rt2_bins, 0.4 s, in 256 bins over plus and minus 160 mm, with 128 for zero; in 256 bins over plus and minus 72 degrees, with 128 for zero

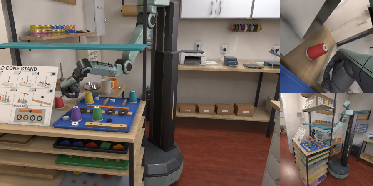R 695 55 900, -27 -29 -92, 67 -74 4, 0, tips 22 47 129, 25 62 131, 8 53 83, -13 50 74. Base. Camera 1096 1293 1327, -57 -76 -31, -80 60 0

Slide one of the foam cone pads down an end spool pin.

0 127 128 107 133 126 122 254 128 128 128 128 128 128 128 128 128 128 128 128 128 128 128
